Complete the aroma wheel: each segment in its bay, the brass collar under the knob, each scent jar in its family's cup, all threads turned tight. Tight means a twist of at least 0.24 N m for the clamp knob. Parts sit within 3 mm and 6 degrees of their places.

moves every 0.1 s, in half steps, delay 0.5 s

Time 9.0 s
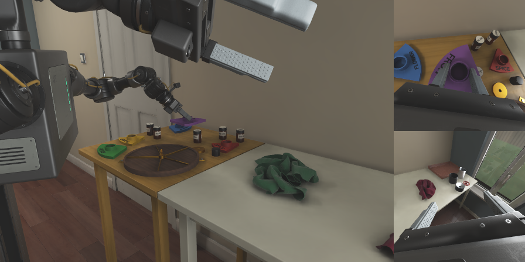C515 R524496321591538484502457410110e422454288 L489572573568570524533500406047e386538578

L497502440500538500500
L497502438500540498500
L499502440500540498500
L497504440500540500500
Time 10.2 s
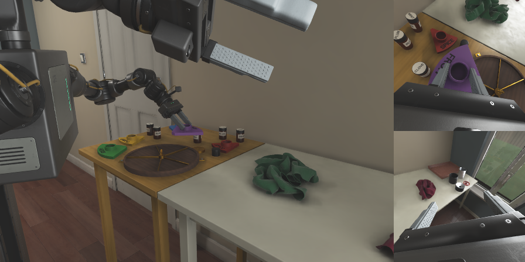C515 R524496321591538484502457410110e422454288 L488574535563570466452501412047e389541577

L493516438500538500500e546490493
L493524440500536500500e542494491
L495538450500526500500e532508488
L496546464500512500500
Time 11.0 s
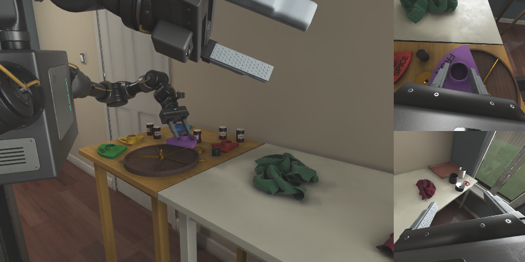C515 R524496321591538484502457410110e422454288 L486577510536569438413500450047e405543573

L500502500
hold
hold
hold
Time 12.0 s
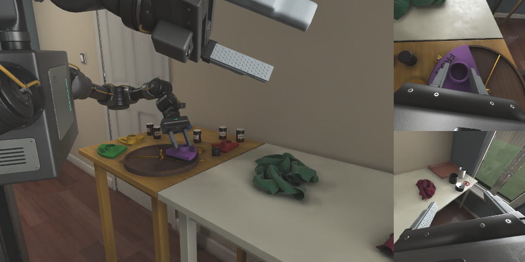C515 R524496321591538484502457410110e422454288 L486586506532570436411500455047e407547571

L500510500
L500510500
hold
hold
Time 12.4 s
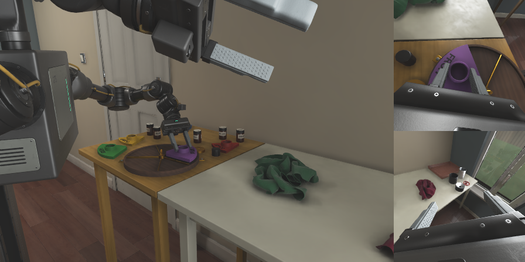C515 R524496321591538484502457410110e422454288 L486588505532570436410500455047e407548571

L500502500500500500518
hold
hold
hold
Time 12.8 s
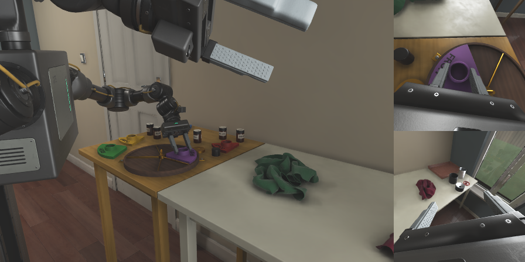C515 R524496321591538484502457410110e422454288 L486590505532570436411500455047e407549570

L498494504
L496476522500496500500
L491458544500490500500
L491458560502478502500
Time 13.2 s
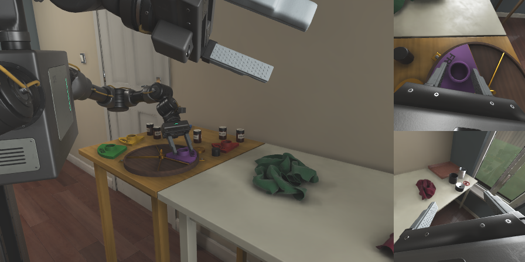C515 R524496321591538484502457410110e422454288 L486591505532570436411500455065e407549570

L495468564502468502500
L499482560502462502500
L501492554504460502500
L499496550504460504500
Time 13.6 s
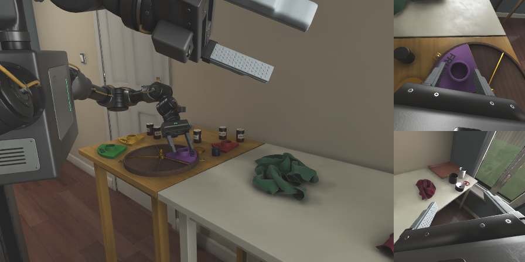C515 R524496321591538484502457410110e422454288 L486589507533570436411500455065e406548571

L499496550502460502500
L501498550502460502500
L501500552502460504500
L499500552502460504500
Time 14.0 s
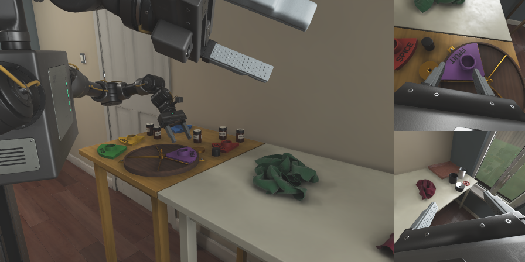C515 R524496321591538484502457410110e422454288 L485582519544571445422500438065e396542575

L499500552502460504500
L499498552502460504500
L497498552502460504500
L497500552502460504500
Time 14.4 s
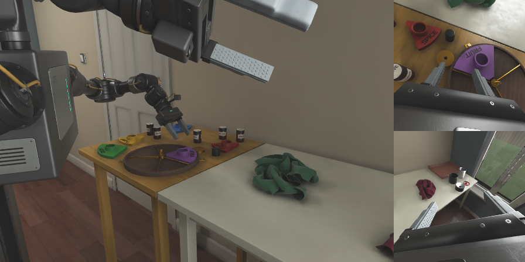C515 R524496321591538484502457410110e422454288 L485581530556573461443500418065e389539577

L497500550502460504500
L497500552502460504500
L495498552500458504500
L495500552500460504500
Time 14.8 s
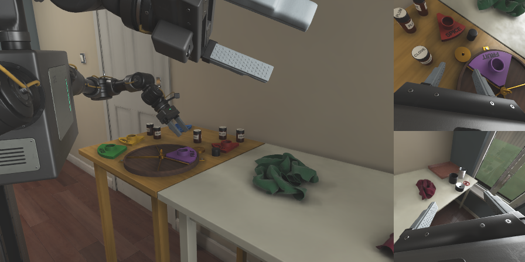C515 R524496321591538484502457410110e422454288 L485581541563575479469499405065e385537578

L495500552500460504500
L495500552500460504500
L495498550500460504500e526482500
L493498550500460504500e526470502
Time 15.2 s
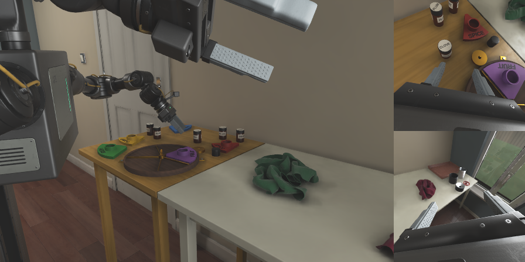C515 R524496321591538484502457410110e422454288 L484581551564577498497500400065e385535578

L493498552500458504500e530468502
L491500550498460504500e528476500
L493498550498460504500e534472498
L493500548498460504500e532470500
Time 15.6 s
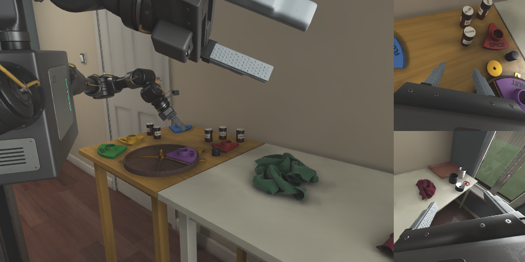C515 R524496321591538484502457410110e422454288 L483581562560579516526499403065e388535578

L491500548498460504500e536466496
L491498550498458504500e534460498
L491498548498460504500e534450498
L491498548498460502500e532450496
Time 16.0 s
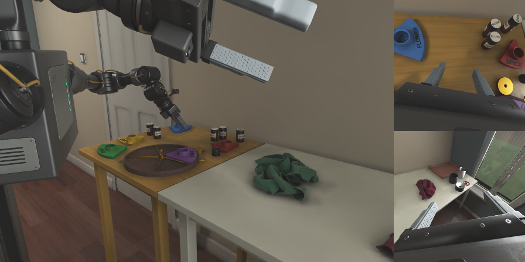C515 R524496321591538484502457410110e422454288 L481581573551580531553500415065e393529579

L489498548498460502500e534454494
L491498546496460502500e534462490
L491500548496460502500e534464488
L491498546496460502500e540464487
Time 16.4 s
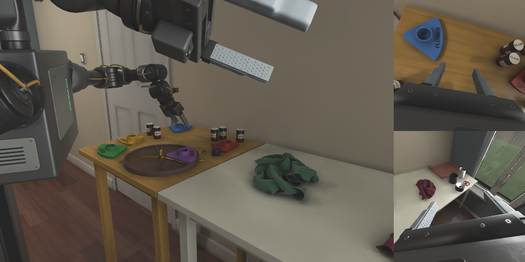C515 R524496321591538484502457410110e422454288 L480581583538582542575500434065e400522579

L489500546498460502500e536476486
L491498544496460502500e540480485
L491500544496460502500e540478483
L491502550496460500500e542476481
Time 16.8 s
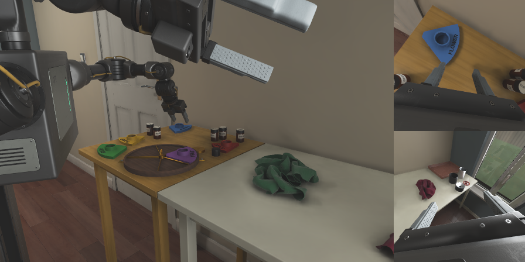C515 R524496321591538484502457410110e422454288 L478581593524584550590499457065e406513577

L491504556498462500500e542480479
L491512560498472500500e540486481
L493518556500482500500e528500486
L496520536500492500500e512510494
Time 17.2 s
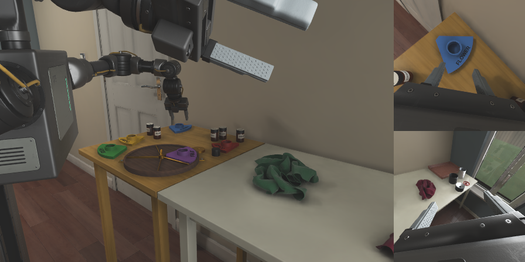C515 R524496321591538484502457410110e422454288 L476580602508585552599500485065e414507575

L498520512e504510498
L500512500
L500506498
hold
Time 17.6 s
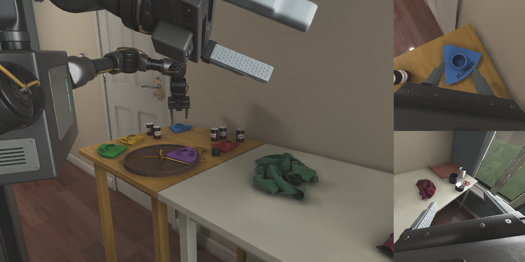C515 R524496321591538484502457410110e422454288 L474582613495587550599500511065e422503570

hold
hold
L500512502
L498524504
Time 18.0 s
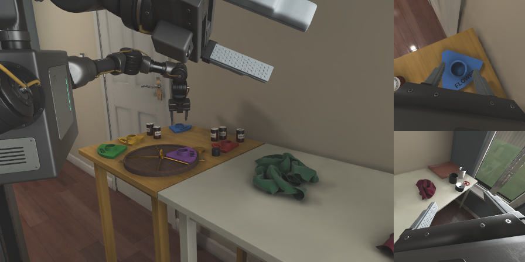C515 R524496321591538484502457410110e422454288 L474585618493587549599500515065e425505569

L498532506
L498532508
L500528506
L498518504
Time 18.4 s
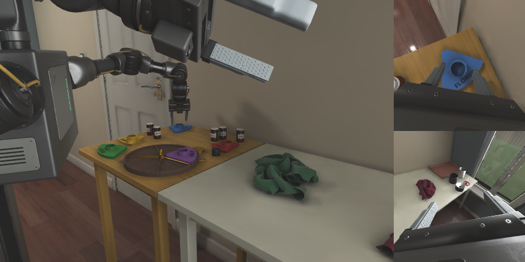C515 R524496321591538484502457410110e422454288 L474586618493587550599500515065e425505570

L500508502
hold
hold
L500500500500500500478
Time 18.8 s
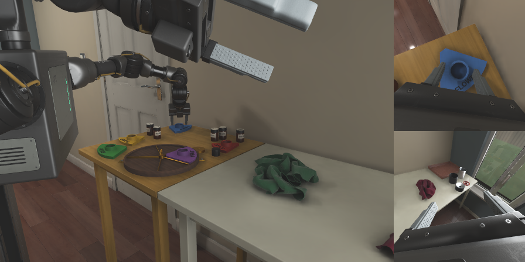C515 R524496321591538484502457410110e422454288 L473592619493587549599500515065e425508569

hold
hold
hold
hold
hold
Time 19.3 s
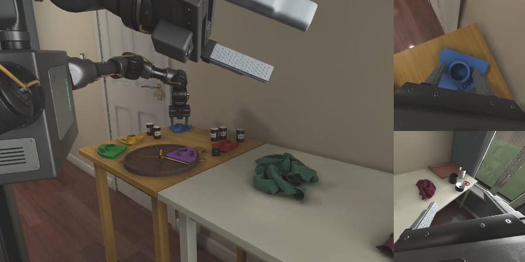C515 R524496321591538484502457410110e422454288 L474594620493587550599500515065e426510569

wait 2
L500466498
L498434496500502500500
L496414484500514500500
L494416472500524500500
L494434466500534500500
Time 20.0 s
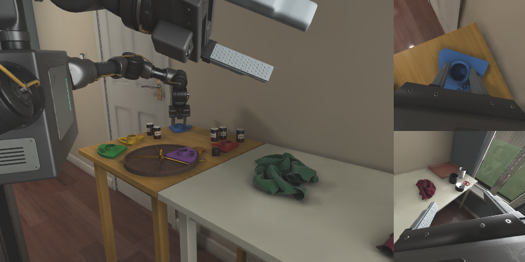C515 R524496321591538484502457410110e422454288 L474594620493587550599500515047e426510569

L494460464500538500500
L494480464500540500500
L495486462498540500500e446488515
L495492460498540500500e444496515
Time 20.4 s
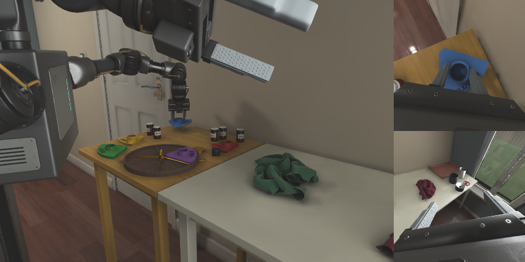C515 R524496321591538484502457410110e422454288 L473583618495587550599500511047e422504571

L493494456500540500500e448500513
L493498456500540500500e448510513
L495500458500540500500e450512511
L495502458498540500500e452512509
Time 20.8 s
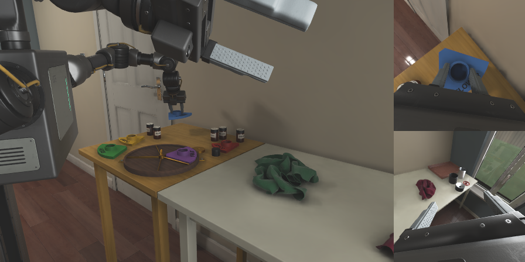C515 R524496321591538484502457410110e422454288 L472573611508586550599500485047e409498575

L493502456498540500500
L491502456500542500500
L493502456500542500500
L493502456500540500500
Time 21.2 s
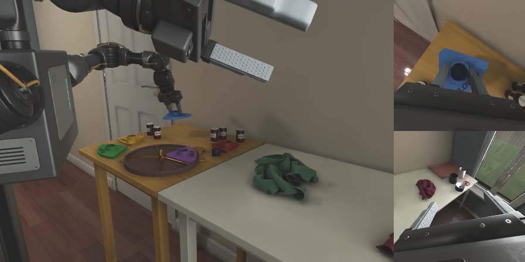C515 R524496321591538484502457410110e422454288 L471572602521586546590500457047e398498578

L493500454498540500500
L491500456498540500500
L491500456500540500500
L491502454500540500500
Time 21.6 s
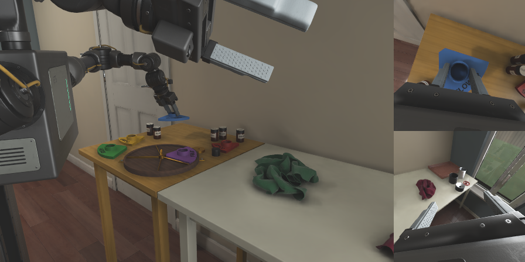C515 R524496321591538484502457410110e422454288 L469572593534587537574500433047e388501580

L491502454500540500500
L491502454500542500500
L491502454498542500500
L489500454498540500500
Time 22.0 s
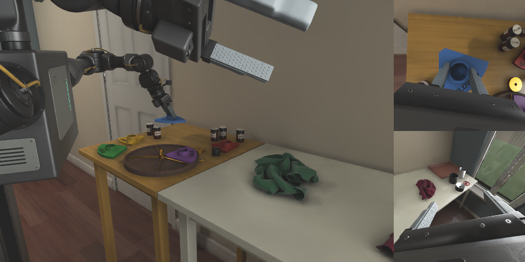C515 R524496321591538484502457410110e422454288 L468573584543587526552500415047e380505580

L489500454500540500500
L489502454500540500500
L489502454498540500500
L487502454498540500500
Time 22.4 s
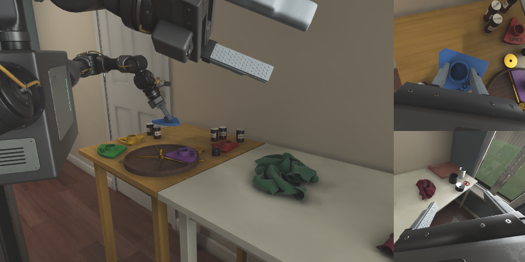C515 R524496321591538484502457410110e422454288 L466573575548587513525501403047e374508580

L487500454500540500500
L487500454500542500500
L489500456500540500500
L487502454500540500500
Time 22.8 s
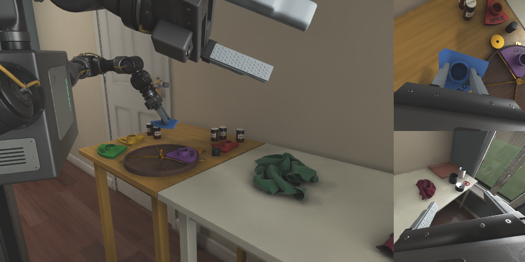C515 R524496321591538484502457410110e422454288 L464573565550587498496500400047e370510580

L487502454498540500500
L485502454498542500500e510488498
L485502456500540500500
L485500456500540500500
